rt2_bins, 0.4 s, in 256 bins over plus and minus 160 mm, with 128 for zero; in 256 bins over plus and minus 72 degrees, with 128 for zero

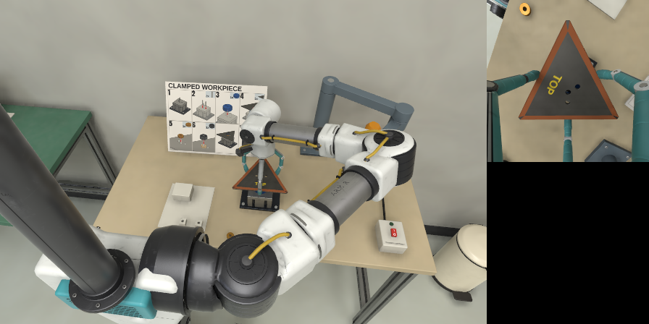R 534 -198 129, 0 0 -100, 100 0 0, 109, tips 0 -61 199, 54 31 200, -52 30 199. Base. Camera -166 -232 1016, 65 9 -75, 13 -99 -1

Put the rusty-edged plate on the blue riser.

0 128 128 126 128 128 128 117 128 128 128 129 127 128 127 128 128 128 128 128
